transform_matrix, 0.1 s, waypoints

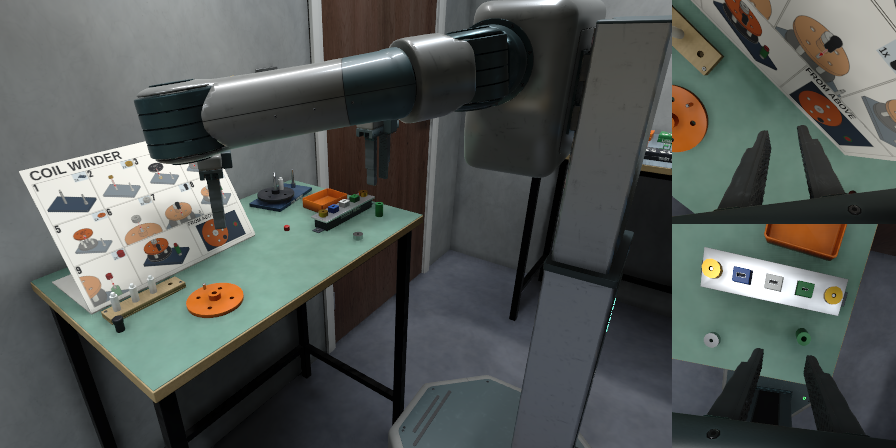R 394 -8 125, 0 0 -100, 1 -100 0, 48. L 582 366 99, 1 0 -100, 78 -63 1, 32. Base. Camera -195 936 514, 55 -71 -43, -80 -60 -3
right matrix: 1.000 0.012 0.004 0.394 0.012 -1.000 0.001 -0.008 0.004 -0.001 -1.000 0.125; gripper: 0.048
left matrix: 0.625 0.780 0.005 0.582 0.780 -0.625 -0.005 0.366 0.000 0.007 -1.000 0.099; gripper: 0.032
base: 0.000 0.000 0.000

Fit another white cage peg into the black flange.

right matrix: 1.000 0.000 -0.001 0.394 0.000 -1.000 0.001 -0.008 -0.001 -0.001 -1.000 0.125; gripper: 0.047
left matrix: 0.632 0.775 0.002 0.577 0.775 -0.632 -0.005 0.436 -0.003 0.005 -1.000 0.092
